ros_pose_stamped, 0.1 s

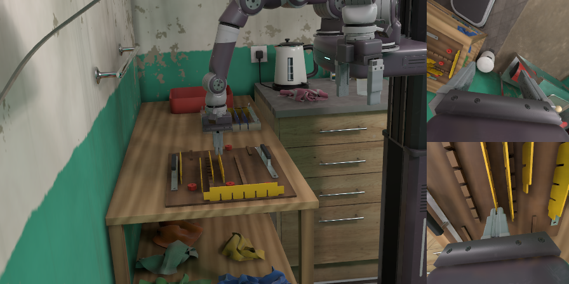R 477 -46 50, 0 0 -100, 100 0 0, 2. L 187 434 317, -1 0 -100, -35 94 0, 94. Base. Camera 560 1507 571, -4 -95 -30, -100 6 -6
right_pose: {position: {x: 0.4772, y: -0.0461, z: 0.0499}, orientation: {x: -0.706, y: -0.708, z: 0.000, w: 0.001}}
right_gripper: {position: 0.0020}
left_pose: {position: {x: 0.1865, y: 0.4344, z: 0.3171}, orientation: {x: 0.178, y: -0.984, z: 0.001, w: 0.003}}
left_gripper: {position: 0.0940}
base: {forward: 0.0000, left: 0.0000, turn_left: 0.000}

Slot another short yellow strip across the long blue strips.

right_pose: {position: {x: 0.4770, y: -0.0469, z: 0.0615}, orientation: {x: -0.706, y: -0.708, z: 0.000, w: 0.002}}
right_gripper: {position: 0.0000}
left_pose: {position: {x: 0.1865, y: 0.4344, z: 0.3170}, orientation: {x: 0.178, y: -0.984, z: 0.001, w: 0.003}}
